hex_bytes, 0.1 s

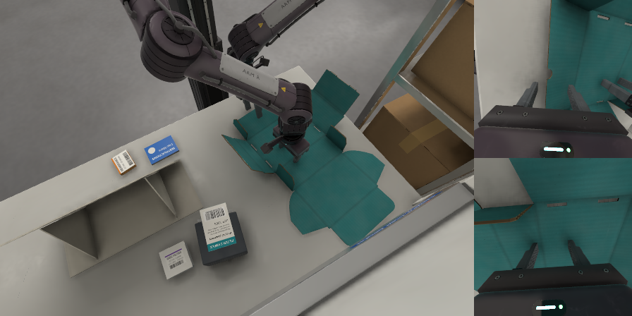R 135 718 370, 9 99 7, -61 0 80, 60. L 21 700 535, 19 95 -25, 56 -32 -77, 60. Base. Camera 734, -5 90 44, 100 6 0

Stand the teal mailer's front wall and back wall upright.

80080080080080080073980185A82480080080073C800800800
